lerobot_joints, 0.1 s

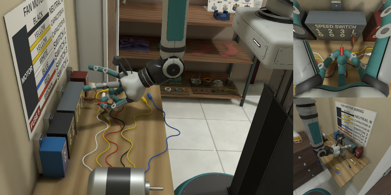R joints -15 57 126 11 -59 145, 593 95 58, 83 4 -56, -42 -61 -67, 85, tips 0 -119 127, 112 -36 129, 7 10 145, 12 -17 93, -13 -4 144. Torso joints 863. Base. Camera 492 847 556, -4 -85 -53, -100 1 7
{"j1.pos": -14.5, "j2.pos": 56.8, "j3.pos": 126.2, "j4.pos": 11.4, "j5.pos": -59.0, "j6.pos": 144.8, "grip.pos": 54, "thumb_x.pos": 0.0, "thumb_y.pos": -118.8, "thumb_z.pos": 127.3, "index_x.pos": 112.2, "index_y.pos": -36.1, "index_z.pos": 129.2, "middle_x.pos": 7.0, "middle_y.pos": 10.2, "middle_z.pos": 144.8, "ring_x.pos": 12.1, "ring_y.pos": -17.0, "ring_z.pos": 92.9, "little_x.pos": -12.7, "little_y.pos": -3.7, "little_z.pos": 144.5, "t1.pos": 863.3, "forward.pos": 0.0, "left.pos": 0.0, "turn_left.pos": 0.0}

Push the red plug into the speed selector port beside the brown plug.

{"j1.pos": -14.2, "j2.pos": 57.2, "j3.pos": 125.4, "j4.pos": 10.8, "j5.pos": -58.5, "j6.pos": 144.7, "grip.pos": 52, "thumb_x.pos": 0.0, "thumb_y.pos": -118.9, "thumb_z.pos": 127.1, "index_x.pos": 112.2, "index_y.pos": -36.0, "index_z.pos": 129.2, "middle_x.pos": 2.1, "middle_y.pos": 6.3, "middle_z.pos": 141.1, "ring_x.pos": 12.0, "ring_y.pos": -16.9, "ring_z.pos": 93.0, "little_x.pos": -8.1, "little_y.pos": -1.7, "little_z.pos": 141.5, "t1.pos": 863.3, "forward.pos": 0.1, "left.pos": 0.0, "turn_left.pos": 0.0}
